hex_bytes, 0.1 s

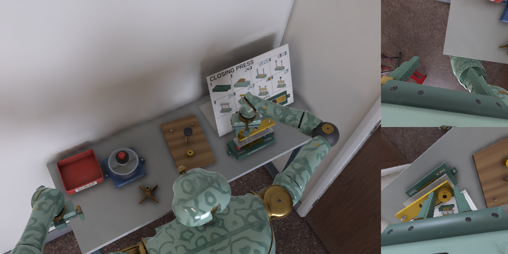R 263 1415 861, 1 100 0, -99 0 -13, 40. L -381 1328 436, 0 100 0, 91 0 42, 110. Base. Camera 1559, 3 85 53, 100 -3 0

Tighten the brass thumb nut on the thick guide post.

8008008008057FE527A1C800800800800800800000800800800
